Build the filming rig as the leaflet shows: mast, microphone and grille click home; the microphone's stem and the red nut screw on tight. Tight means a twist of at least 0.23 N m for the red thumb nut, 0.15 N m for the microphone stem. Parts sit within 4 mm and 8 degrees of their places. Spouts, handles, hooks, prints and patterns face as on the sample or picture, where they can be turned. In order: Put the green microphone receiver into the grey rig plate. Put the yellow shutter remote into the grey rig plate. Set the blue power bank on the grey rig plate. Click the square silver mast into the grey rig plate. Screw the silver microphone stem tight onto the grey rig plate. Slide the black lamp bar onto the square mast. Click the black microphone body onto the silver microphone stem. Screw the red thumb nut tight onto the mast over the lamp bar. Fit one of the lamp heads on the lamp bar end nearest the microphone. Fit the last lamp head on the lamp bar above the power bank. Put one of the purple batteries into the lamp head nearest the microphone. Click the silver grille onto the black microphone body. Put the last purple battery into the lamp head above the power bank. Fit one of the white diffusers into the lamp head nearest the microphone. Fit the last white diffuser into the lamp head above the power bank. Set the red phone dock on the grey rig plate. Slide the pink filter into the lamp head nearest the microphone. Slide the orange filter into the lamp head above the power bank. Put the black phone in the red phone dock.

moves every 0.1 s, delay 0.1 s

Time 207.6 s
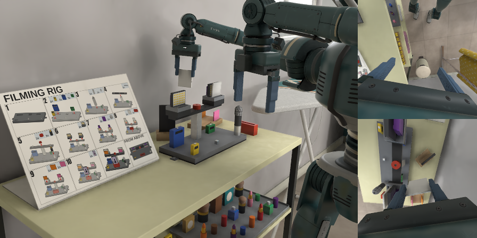C516 R509563625494600498404495526058e583531630 L547553466500600500546500411110e599509411

R497492473500480503500
R499492473500480503500e495504499
R500492473500480503500
R500492474500480503500
R501492474500480503500
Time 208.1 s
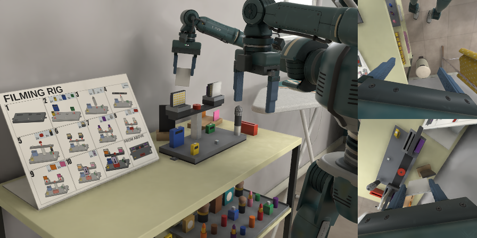C516 R508559612490599496401490494058e582532629 L547553466500600500546500411110e599509411

R501492473500481503500
R500493473500481502500
R500494473500480502500
R500494472501480502500
R500495472502480501500
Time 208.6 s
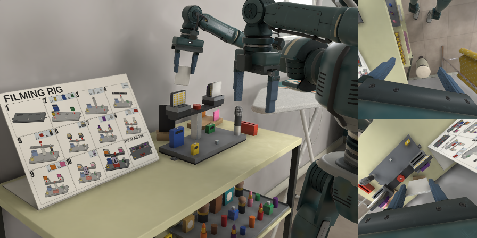C516 R509555597487599493411486456058e577534628 L547553466500600500546500411110e599509411

R500497473502481500500
R499501475502484499500
R499507478502487498500
R498522484504487496500
R497536490505488494500
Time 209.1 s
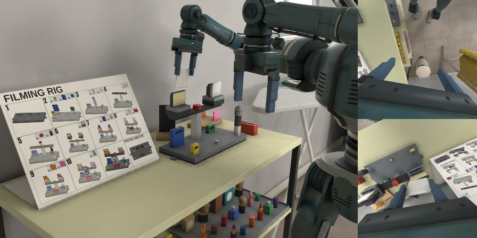C516 R508558585492600495427491432058e570536625 L547553466500600500545500411110e599509411

R496537496505491493500
R497529501504494494500
R499515502502496497500
R500505501
R500500500500500500500
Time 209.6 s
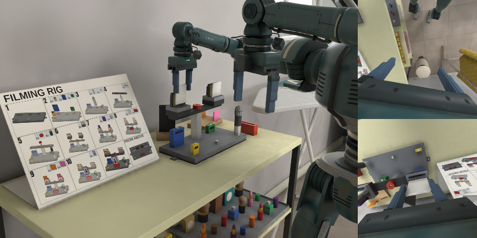C516 R507570584500600500435500424058e567537624 L547553466500600500545500411110e599509411

hold
R500500500
R500503501
R500506501501501501500
R499509501
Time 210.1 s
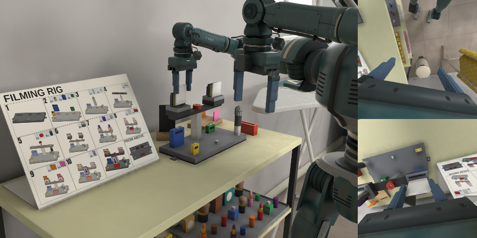C516 R507572584500600501434500425058e568537624 L547553466500600500546500411110e599509411

R499510500
R500511500
R500511500
R500507500
hold
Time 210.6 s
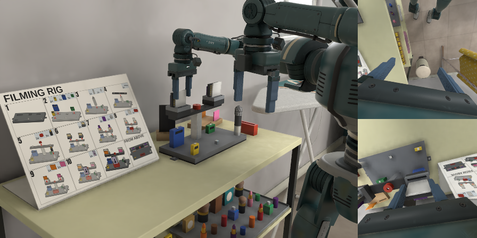C516 R507576584499600501434500425058e568536625 L547553466500600500546500411110e599509411

hold
R500501500500500499510
hold
hold
hold
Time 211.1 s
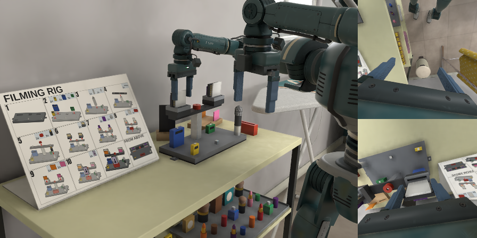C516 R507577584500600501434501425068e568536624 L547553466500600500546500411110e599509411

R500498500
R500489500
R501480500
R505479500
R512485500500499500500
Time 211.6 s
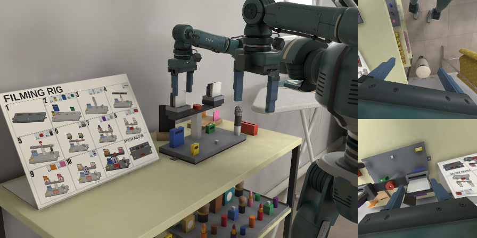C516 R508570585500600501434501425068e568536624 L547553466500600500546500411110e599509411

R526498500500497500500
R540510500500496500480e537488515
R548521501500495500500e547487516
R546525501499494500500e546488512
R533525500499495500500
